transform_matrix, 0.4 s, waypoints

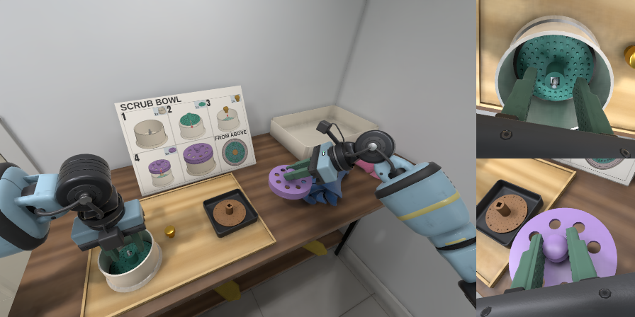R 625 -182 929, 36 70 -62, 89 -45 1, 24. L 464 221 867, 0 0 -100, 36 -93 0, 40. Base. Camera 209 -6 1302, 80 -6 -60, -7 -100 0
right matrix: 0.277 0.891 0.360 0.625 0.555 -0.455 0.697 -0.182 0.784 0.007 -0.620 0.929; gripper: 0.024
left matrix: 0.933 0.359 0.000 0.464 0.359 -0.933 0.004 0.221 0.002 -0.003 -1.000 0.867; gripper: 0.040
base: 0.000 0.000 0.000

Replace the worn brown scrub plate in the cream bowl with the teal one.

right matrix: 0.278 0.891 0.360 0.625 0.555 -0.455 0.697 -0.182 0.784 0.006 -0.620 0.929; gripper: 0.001
left matrix: 0.795 0.607 0.002 0.475 0.607 -0.795 0.004 0.208 0.004 -0.002 -1.000 0.906
